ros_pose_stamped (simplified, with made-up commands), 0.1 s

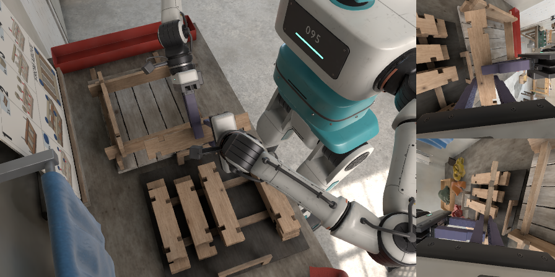R 433 -32 969, 12 70 -70, -12 -69 -71, 11. L 401 -15 970, -12 -69 -71, -12 -70 70, 49. Base. Camera 658 411 1709, -27 -47 -84, -87 49 1
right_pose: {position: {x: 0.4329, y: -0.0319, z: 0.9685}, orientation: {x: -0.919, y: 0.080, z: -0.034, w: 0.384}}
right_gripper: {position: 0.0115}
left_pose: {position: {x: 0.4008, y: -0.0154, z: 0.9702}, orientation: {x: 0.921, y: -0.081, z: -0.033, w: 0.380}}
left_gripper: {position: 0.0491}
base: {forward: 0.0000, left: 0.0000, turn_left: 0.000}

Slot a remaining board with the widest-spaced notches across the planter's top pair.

right_pose: {position: {x: 0.4328, y: -0.0319, z: 0.9688}, orientation: {x: -0.919, y: 0.080, z: -0.034, w: 0.384}}
right_gripper: {position: 0.0005}
left_pose: {position: {x: 0.4008, y: -0.0152, z: 0.9704}, orientation: {x: 0.921, y: -0.080, z: -0.032, w: 0.380}}
left_gripper: {position: 0.0721}
base: {forward: -0.0002, left: 0.0000, turn_left: 0.000}
